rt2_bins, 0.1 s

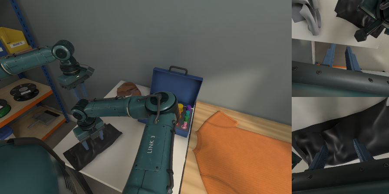R 347 90 22, 1 0 -100, 92 -40 1, 64. L 444 191 185, 0 -9 -100, -99 11 -1, 26. Base. Camera 78 -235 605, 73 24 -64, 35 -93 5

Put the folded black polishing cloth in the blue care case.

0 128 128 127 128 128 128 107 128 128 128 128 128 128 195 128 128 128
